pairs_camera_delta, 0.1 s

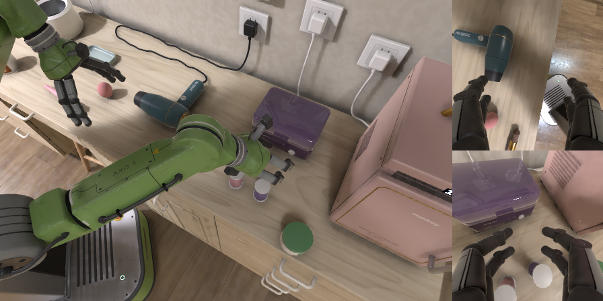R 109 21 636, 61 12 78, 58 60 -55, 47, tips 18 -32 146, 18 32 146, -18 32 146, -18 -32 146. L -308 -127 664, 36 59 72, -33 80 -50, 126, tips 18 74 147, 18 -74 147, -18 -74 147, -18 74 147. Camera 653, -2 -49 -87

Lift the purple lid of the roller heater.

R: position x=+9 y=+1 z=+32 rotation rx=-1.3 ry=-0.9 rz=+0.6 grip=+1 thumb thumb_x=+0 thumb_y=+0 thumb_z=+1 index index_x=+0 index_y=+0 index_z=+0 middle middle_x=+0 middle_y=+0 middle_z=+0 ring ring_x=+0 ring_y=+0 ring_z=+0 | L: position x=+0 y=+0 z=+0
